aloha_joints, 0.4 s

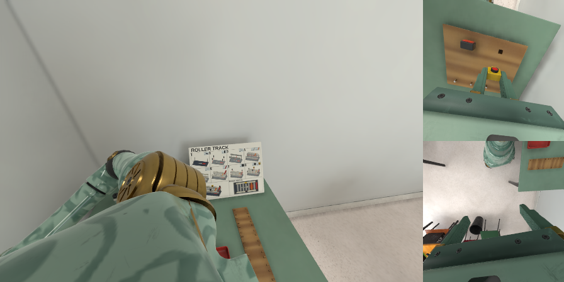R joints 143 33 -102 91 -96 132 -169, 379 -161 1416, 0 0 -100, 0 100 0, 110. L joints -42 60 -106 99 91 84 16, -314 349 885, 1 1 -100, -99 16 -1, 27. Torso joints 441. Base. Head 72 32. Camera 63 85 1501, 27 81 -53, 95 -31 0
[-0.737, 1.051, -1.846, 1.725, 1.596, 1.471, 0.280, 0.25, 2.501, 0.571, -1.785, 1.595, -1.676, 2.306, -2.944, 1.00, 0.441, 0.000, 0.000, 0.000, 1.252, 0.553]

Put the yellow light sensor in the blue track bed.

[-0.717, 1.306, -1.853, 1.781, 1.493, 1.428, 0.502, 0.00, 2.501, 0.571, -1.786, 1.594, -1.676, 2.306, -2.945, 1.00, 0.441, 0.000, 0.000, 0.000, 1.251, 0.553]
